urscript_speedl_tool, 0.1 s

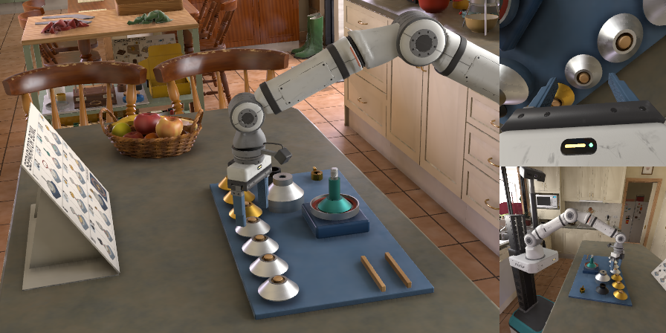R -31 680 1416, 0 100 0, -49 0 -87, 88. Base. Camera 1646, -2 38 93, 100 5 0

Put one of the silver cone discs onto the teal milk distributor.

speedl(in_tool([-0.001, 0.012, 0.082, 0.00, 0.00, 0.00]), a=5)
rq_move(51)
set_base([0.000, 0.000, 0.00])
